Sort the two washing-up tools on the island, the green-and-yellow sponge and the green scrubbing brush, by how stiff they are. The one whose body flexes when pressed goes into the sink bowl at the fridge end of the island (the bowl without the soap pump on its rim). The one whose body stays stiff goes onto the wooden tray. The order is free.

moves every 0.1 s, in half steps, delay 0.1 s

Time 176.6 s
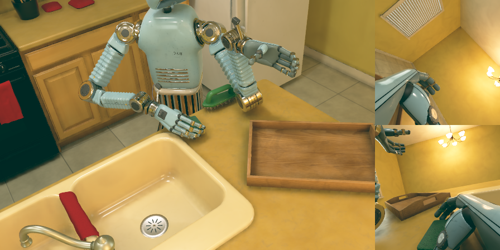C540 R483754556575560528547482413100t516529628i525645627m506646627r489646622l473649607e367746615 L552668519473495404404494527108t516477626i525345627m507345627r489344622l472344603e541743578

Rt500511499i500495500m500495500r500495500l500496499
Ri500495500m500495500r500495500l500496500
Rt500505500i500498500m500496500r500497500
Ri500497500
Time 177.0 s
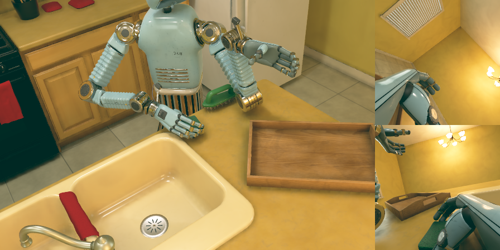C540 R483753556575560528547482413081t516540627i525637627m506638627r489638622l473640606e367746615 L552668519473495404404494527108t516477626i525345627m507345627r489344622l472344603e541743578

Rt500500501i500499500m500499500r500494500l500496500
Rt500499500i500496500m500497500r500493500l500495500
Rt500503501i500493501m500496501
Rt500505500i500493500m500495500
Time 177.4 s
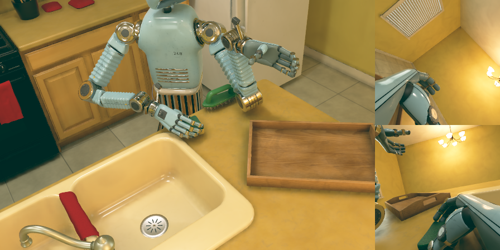C540 R483753556575560528547482413080t517539629i525634627m506637627r489634622l473635606e367746615 L552668519473495404404494527108t516477626i525345627m507345627r489344622l472344603e541743578

Rt500507499i500494500m500495500r500496500l500498500
Rt500506500r500496500
Rt499506500i500497500m500495500r500495500l500497500
Rt499508500i500495500m500493500r500492501l500494500
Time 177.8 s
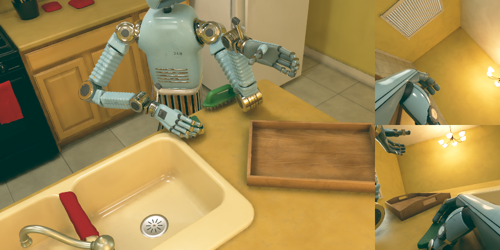C540 R483753556575560528547481414072t517541628i525626628m506633627r489632622l473632606e367746615 L552668519473495404404494527108t516477626i525345627m507345627r489344622l472344603e541743578

Rt499504500i500497500
R497484494t499502500i500499500r500499500l500495500
R493456483t499502500m500495500r500499500l500495500
R483438464503500504500t499501500e484452453
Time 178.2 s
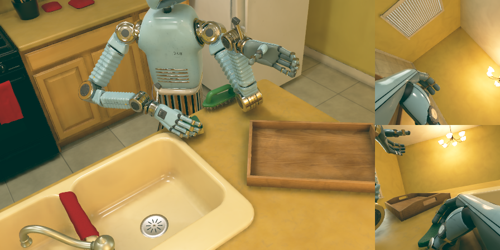C540 R483752555575560528547482413065t517544628i525622628m506629627r489628623l472627606e367745614 L552668519473495404404494527108t516477626i525345627m507345627r489344622l472344603e541743578

R474436443504502509500i500501500r500499500e478430439
R466454423506504514500t500501500m500498500
R461480411506506519500
R459496406506508523500t500501500i500501500m500499500
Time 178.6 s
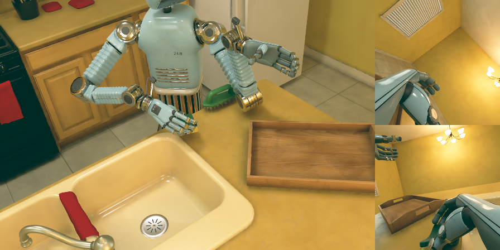C540 R477740543571564529546487412066t516542628i525623628m506627627r488629622l472625606e364732602 L552668519473495404404494527108t516477626i525345627m507345627r489344622l472344603e541743578

R457504405507508524500
R459506406507508524500
R459508406507508524500
R461518407507508526500t499501500
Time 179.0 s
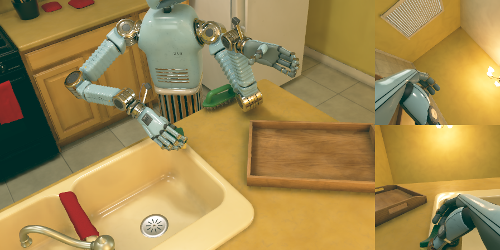C540 R468741522561574529543501410067t517542628i525624628m506627627r488629622l472624606e365719590 L552668519473495404404494527108t516477626i525345627m507345627r489344622l472344603e541743578

R462532410507510529500
R466548419509512530500
R471564430508512532500
R480580444508510532500
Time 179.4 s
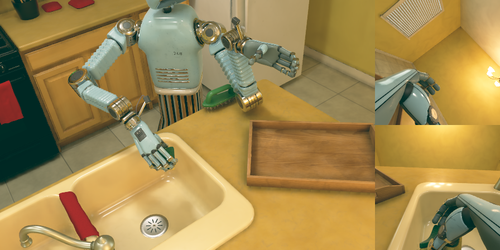C540 R459748503546583532536515408067t517542628i525624628m506627627r488629622l472624606e375711580 L552668519473495404404494527108t516477626i525345627m507345627r489344622l472344603e541743578

R486594459508510532500
R490600468506510531500e561506474
R491602475506508528500
R494598481505506521500
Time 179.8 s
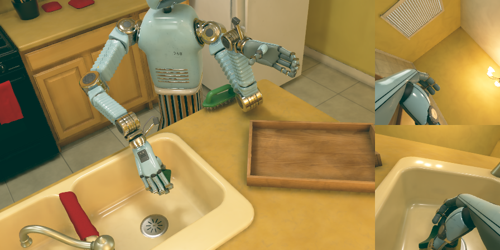C540 R455767493529589536524529408067t516541628i525624628m506627627r488629622l472624606e388711573 L552668519473495404404494527108t516477626i525345627m507345627r489344622l472344603e541743577

R498592487503506515500
R498580495501504512500
R501568498
R500552500
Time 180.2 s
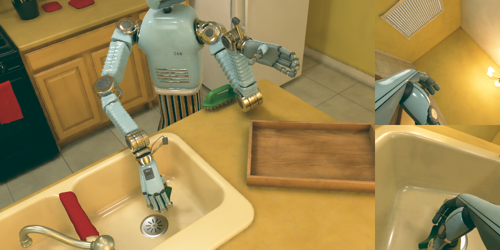C540 R453787490520590538517535408067t516541628i525624628m506627627r488629622l472624606e401717572 L552668519473495404404494527108t516477626i525345627m507345627r489344622l472344603e541743577

R500536500
R499522502
hold
hold
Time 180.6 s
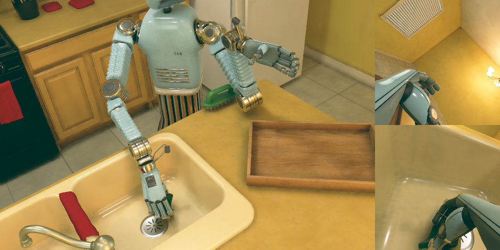C540 R453795490519591538517535408067t516541628i525624628m506627627r488629622l472624606e405721572 L552668519473495404404494527108t516477626i525345627m507345627r489344622l472344603e541743577

hold
Rt500501500i500501500m500499500r501500500
Rt499497502i500507501m500505501r500506501l500507504
Rt500491501i500517501m500515501r500515501l500522502
Rt500492500i500522500m500520500r500515499l499530496
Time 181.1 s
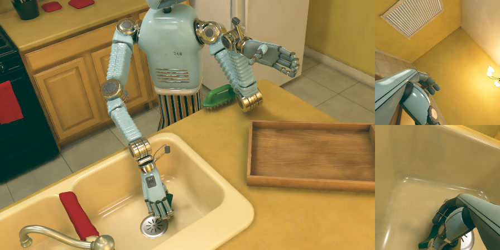C540 R453796490519591538517535408070t516540628i525626628m506628628r489631622l472626607e405721573 L552668519473495404404494527108t516477626i525345627m507345627r489344622l472344603e541743577

Rt500489497i500518499m500517499r500514499l500519496
Rt500490495m500512498r500509499
Rt499488495m500504499r500505500l501498502
Rt500498499m500500499r500501500
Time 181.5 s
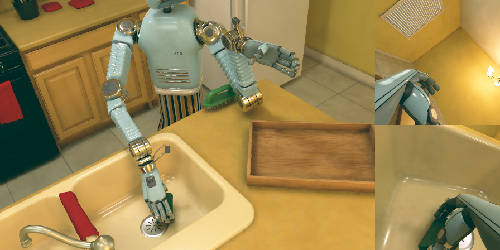C540 R453795490519591538517535408107t516526625i525649628m507651627r489650622l472654605e405721573 L552668519473495404404494527108t516477626i525345627m507345627r489344622l472344603e541743577

Rt500503502m500498501
hold
Rt500503500
Rm500499500
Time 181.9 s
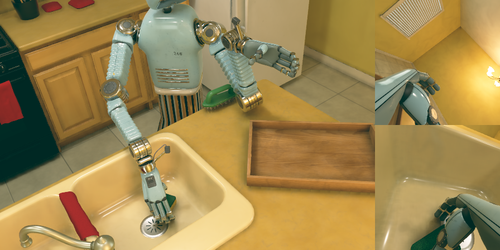C540 R453795490519591538517535408105t516528628i525649628m506650627r489650622l472652606e405721573 L552668519473495404404494527108t516477626i525345627m507345627r489344622l472344603e541743577

hold
R500492500t500495500i500506500m500505500r500506500l500503497
R500464504
R498432512e453464495
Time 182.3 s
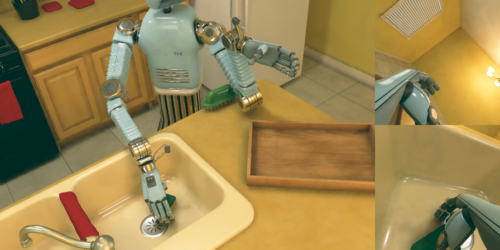C540 R453795490519591538517535408107t516527626i525650628m506650628r489652622l472653606e405721572 L552668519473495404404494527108t516477626i525345627m507345627r489344622l472344603e541743577

R496408516t500498500r500501500l500501499e444450495
R495396518l500500501
R496392520
R496390520502500496500l500501500
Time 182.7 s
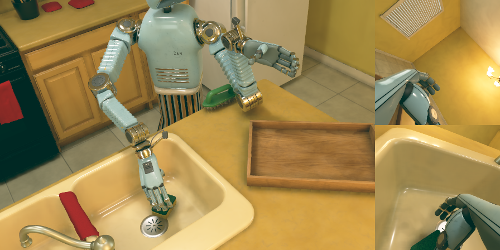C540 R453777492519591537516534407108t516523627i525655628m507655628r488656622l472656603e394712572 L552668519473495404404494527108t516477626i525345627m507345627r489344622l472344603e541743578

R492390523502502492500
R489394528499502484500
R488402532498504474500e437472525
R485416537499508468500l500500501
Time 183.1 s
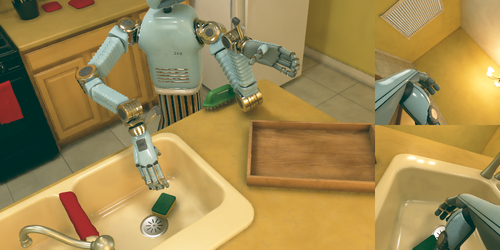C540 R452753497525590536517532407108t516523627i525655628m507655628r488656622l472656603e383703574 L552668519473495404404494527108t516477626i525345627m507345627r489344622l472344603e541743578

R485430537498508465500
R486444535497508462500
R485450533497508462500
R485452533497508462500l500501499
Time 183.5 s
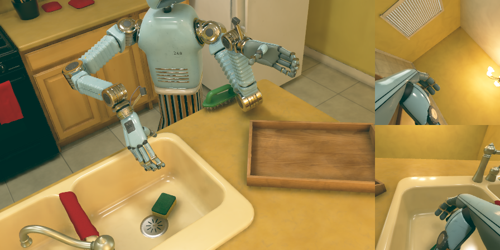C540 R449737505549582531518525405108t516523627i525655628m507655628r488656622l472655604e369702582 L552668519473495404404494527108t516477626i525345627m507345627r489344622l472344603e541743578

R487454534497508462500
R488458532496508464500
R490466527497506471500
R493476517500504479500
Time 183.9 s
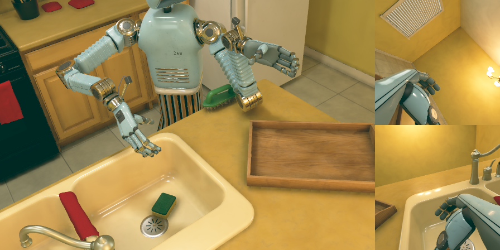C540 R447727512571566525518517403108t516523627i525655628m507655628r488656622l473654605e359707593 L552668519473495404404494527108t516477626i525345627m507345627r489344622l472344603e541743578

R498486508499502488500
hold
R499500502
hold
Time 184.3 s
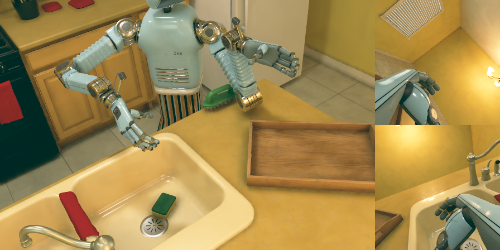C540 R447723514578559523518515403108t516523627i525655628m507655628r488656622l473654605e356709596 L552668519473495404404494527108t516477626i525345627m507345627r489344622l472344603e541743578

hold
R500500500
Le520496509
R500502500 Le535492516
Re500492500 Le533492520
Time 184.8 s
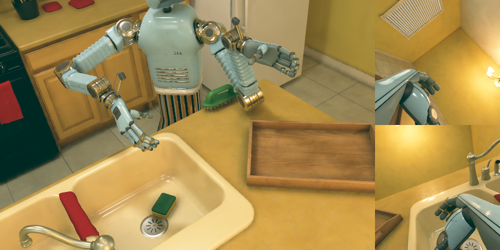C540 R447723514578559523518515403108t516523627i525655628m507655628r488656622l473654605e356709596 L552668519473495404404495527108t516477626i525345627m507345627r489344622l472344603e543742579

L500502500e528490524
Le531488528
Re503492504 Le533486531
Re503490504 L501500503e531482535
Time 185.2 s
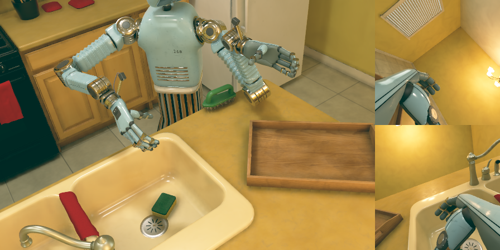C540 R447723514578559523518515403108t516523627i525655628m507655628r488656622l473654605e356707597 L552668519473495404404494527108t516477626i525345627m507345627r489344622l472344603e549740583

Re504490505 Le526482536
Re504488505 Le520484535
Re504486505 L500502500e510488532
Re505486507 Le499492531
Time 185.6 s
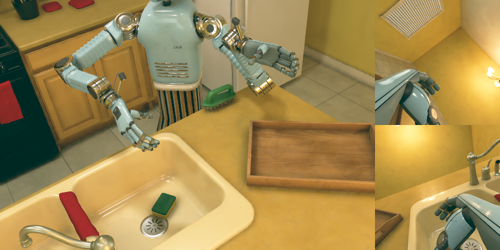C540 R447723514578559523518515403108t516523627i525655628m507655628r488656622l473654605e357705598 L552668519473495404404495527108t516477626i525345627m507345627r489344622l472344603e555736591

Re505484507 Le494492533
Re507482508 Le493492535
Re508482506 Le492490536
Re507482508 Le493488539
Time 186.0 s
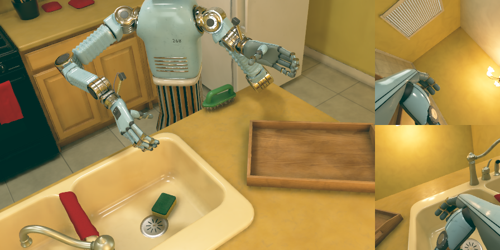C540 R447723514577559523518515403108t516523627i525655628m507655628r488656622l473654605e358701600 L552668519473495404404495527108t516477626i525345627m507345627r489344622l472344603e554734598

Re507480508 Le492486541
Re510478507 Le492484541
Re510478507 Le492482541
Re510478507 Le490480540
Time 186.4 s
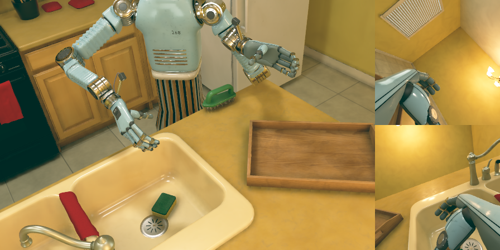C540 R447723514578559523518515403108t516523627i525655628m507655628r488656622l473654605e360697601 L552668519473495404404495527108t516477626i525345627m507345627r489344622l472344603e553731607

Re510478507 Le488480539
Re511478506 Le488478539
Re511478506 Le488476539
Re512478507 Le488474539
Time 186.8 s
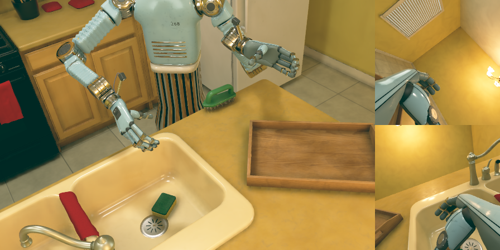C540 R447723514577559523518515403108t516523627i525655628m507655628r488656622l473654605e362692603 L552668519473495404404495527108t516477626i525345627m507345627r489344622l472344603e550726615

Re512478507 Le489472537
Re512478507 Le488472536
Re513478505 Le487472534
Re513478505 Le488470532
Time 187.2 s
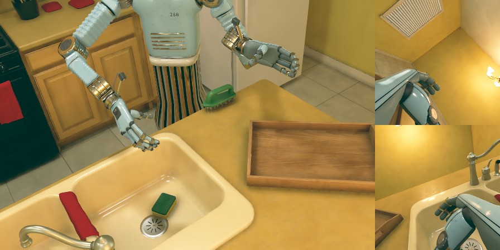C540 R447723514578559523518515403108t516523627i525655628m507655628r488656622l473654604e365687604 L552668519473495404404495527108t516477626i525345627m507345627r489344622l472344603e548720623

Re513478505 L499500502e488470532
Re513478505 Le486468531
Re516480504 Le487468529
Re516480504 Le486468527
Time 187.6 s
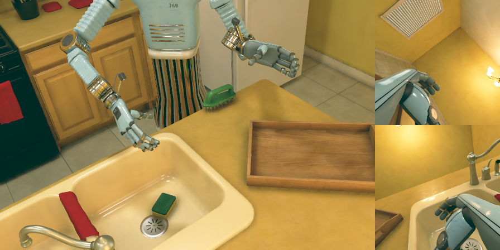C540 R447723514578559523518515403108t516523627i525655628m507655628r488656622l473654604e368682605 L552668519473495404404495527108t516477626i525345627m507345627r489344622l472344603e545713630

Re516480504 Le487466525
Re518480505 Le487466525
Re519480503 Le486466522
Re519480503 Le487466520
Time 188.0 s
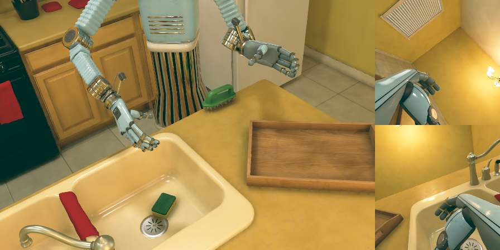C540 R447723514578559523518515403108t516523627i525655628m507655628r488656622l473654604e373677607 L552668519473495404404495527108t516477626i525345627m507345627r489344622l472344603e541704637

Re520480504 Le485466519
Re522480505 Le485464519
Re520482504 Le487468516
Re517486502 Le490474511
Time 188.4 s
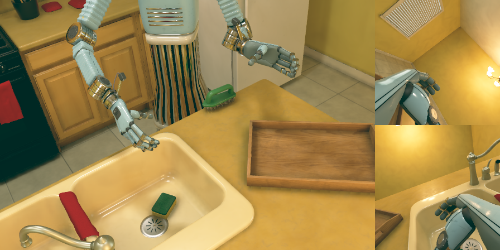C540 R447723514578559523518515403108t516523627i525655628m507655628r488656622l473654604e376674607 L552668519473495404404495527108t516477626i525345627m507345627r489344622l472344603e538698640

Re514488503 Le491480509
R500498500e512488502 Le491480509
Re511488501 L499496502e492482507
Re509490500 Le494486506
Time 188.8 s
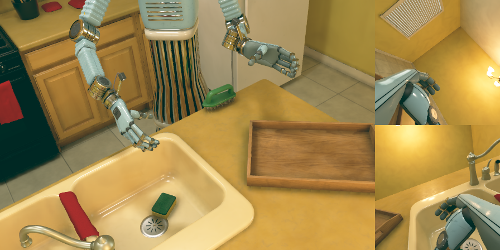C540 R447723514578559523518515403108t516523627i525655628m507655628r488656622l473654604e380671608 L552668519473495404404495527108t516477626i525345627m507345627r489344622l472344603e536693642

hold
Re506494501 Le496490503
R500498500
hold
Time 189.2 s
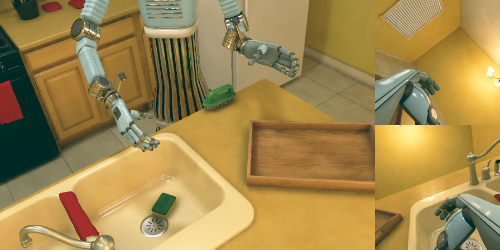C540 R447723514578559523518515403108t516523627i525655628m507655628r488656622l473654604e382670608 L552668519473495404404495527108t516477626i525345627m507345627r489344622l472344603e535691643

hold
hold
L500500504500502500500t500499500i500501500m500501500r500501500l500501501
L495514522505508498500t500492502i500512500m500512500r500512500l500507503e491496534
L489528546514514496500t500490502l500509503e496490563
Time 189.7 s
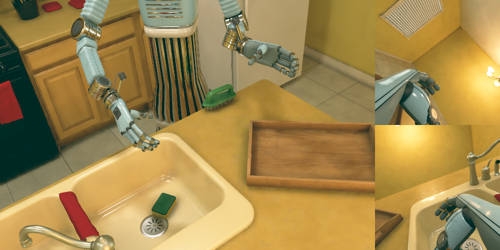C540 R447723514578559523518515403108t516523627i525655628m507655628r488656622l473654604e382669608 L552668519473495404404494527108t516477626i525345627m507345627r489344622l472344603e535690644

L485538567517518493500t500489500i500512500m500512500r500512500l500512501e522476586
L485548576520520492500t500489500i500512500m500512500r500512500l500511499e542462597
L484550577522522493500t500489499i500512500m500512500r500512500l500511499e546450597
L481550578522524493500t500493500i500505500m500505500r500505500l500504500e544442591
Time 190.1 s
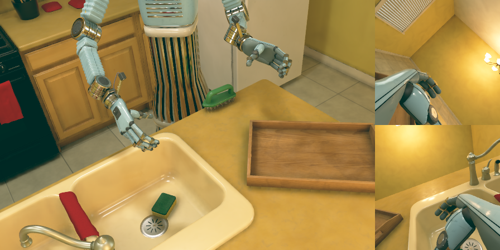C540 R447723514578559523518515403108t516523627i525655628m507655628r488656622l473654604e382669608 L548677532461508408408494538087t516464627i525360627m506360627r489360622l472359607e538685661

L479552577522524493500i500504500m500504500r500503500l500503500e541438585
L479552577522524493500e537436576
L480550576522524493500t500496498i500502500r500502500e533434570
L480552576520524492500t500496500e532432560
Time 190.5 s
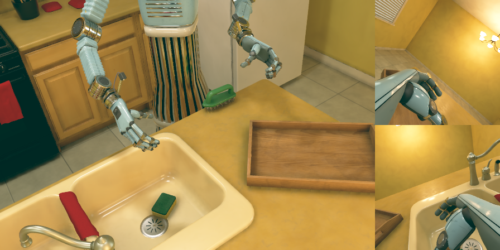C540 R447723514578559523518515403108t516523627i525655628m507655628r488656622l473654604e383669608 L543689549447525419415491553074t516459628i525368627m506368627r489367622l473365606e546672680

L480552576520524492500t500499500i500501500e527432553
L480552576523524492500t500497500i500503500m500501500e524434544
L480552576523524492500t500498500i500501500e523438537
L480552576522524493500i500499500m500499500
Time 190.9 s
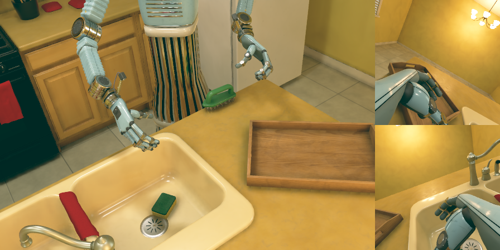C540 R447723514578559523518515403108t516523627i525655628m507655628r488656622l473654604e383669608 L538703569435542437427486566068t516454628i525371627m506369627r489368622l473366606e553655694

L480552576522524493500m500499500
L479550575522524493500
L480552573522524493500
L480552571522522493500
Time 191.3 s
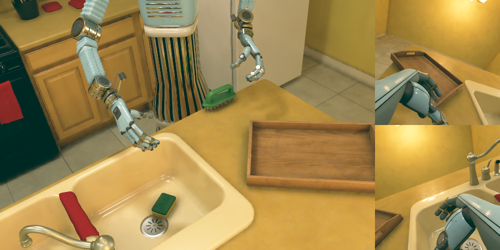C540 R447723514578559523518515403108t516523627i525655628m507655628r488656622l473654604e382669608 L533714584428553455437479575068t516453628i525369627m506369627r489368622l473366606e555647698

L483542561519518494500
L486532547514516494500
L493518526
L498506508
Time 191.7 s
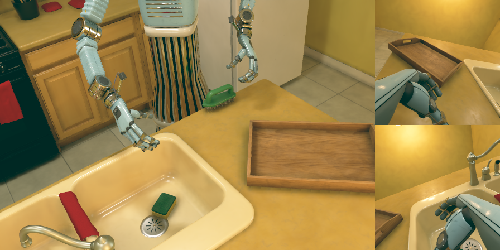C540 R447723514578559523518515403108t516523627i525655628m507655628r488656622l473654604e382669608 L529724599426562474448471580068t516453628i525369627m506369627r489368622l473366606e559640698

L500500500502500501500
hold
hold
L474514498
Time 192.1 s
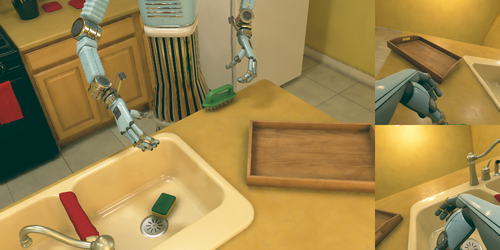C540 R447723514578559523518515403108t516523627i525655628m507655628r488656622l473654604e382669608 L529725599425561474448470580068t516453628i525369627m506369627r489368622l473366606e560640698

L448532495e484542492
L438544492500502500500
L443550488
L456550486
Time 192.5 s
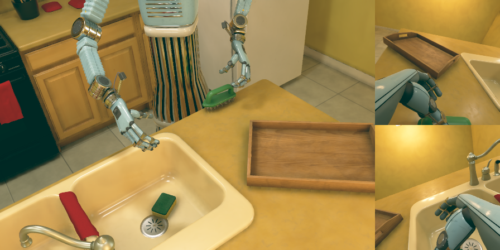C540 R447723514577559523518515403108t516523627i525655628m507655628r488656622l473654604e382669608 L520731598425561475448470580068t516453628i525369627m506368627r489368622l473366606e556647696

L466544487
L476534490
L484524492
L493512496
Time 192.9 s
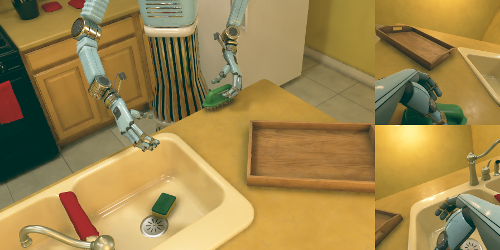C540 R447723514577559523518515403108t516523627i525655628m507655628r488656622l473654604e382669608 L512740595425561475449470580068t516453628i525369627m506368627r489368622l473366606e550658693

hold
hold
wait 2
Lt501493500i501507500m500507499r500494500l501499501
Lt501488501i502508501m502507500
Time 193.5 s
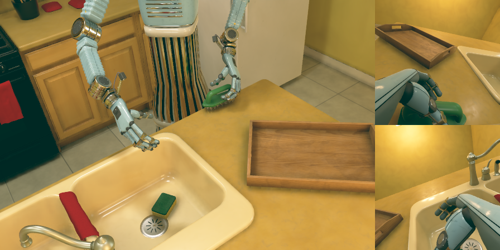C540 R447723514578559523518515403108t516523627i525655628m507655628r488656622l473654604e382669608 L511742595425561475449470580068t516453628i525369627m506369627r489368622l473366606e549660693

L500500500t501488501m501507500
Lt501488500i502507500m501507499r500498500l500498500
Lt501488499i501508500m500507499l500497500
Lt502488499i501507500m500507499
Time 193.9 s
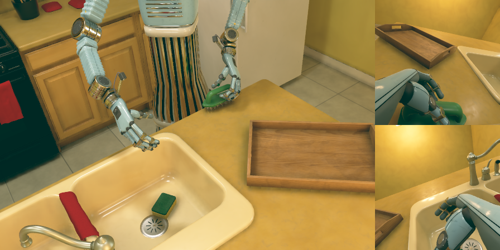C540 R447723514578559523518515403108t516523627i525655628m507655628r488656622l473654604e382669608 L511742595425561475449470580040t518437628i528381628m508380626r489362623l473363607e549660693

Lt501490499i500507499m500506499l499497499
Lt501493499i499507499m499506499l499497499
Lt501494499i499507499m499505500
Lt501495499i499507499m500505500
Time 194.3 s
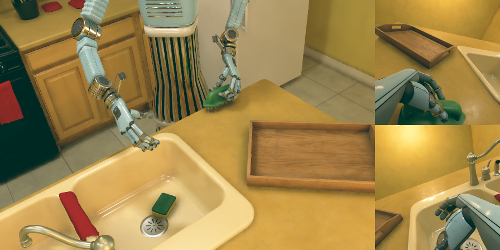C540 R447723514578559523518515403108t516523627i525655628m507655628r488656622l473654604e382669608 L511742595425561475449470580024t519428627i527388627m507386625r489362623l472359606e549660693

Li499507499m500505501
Lm500505501
L501494498m500505500
L503468495500498500500m500505500
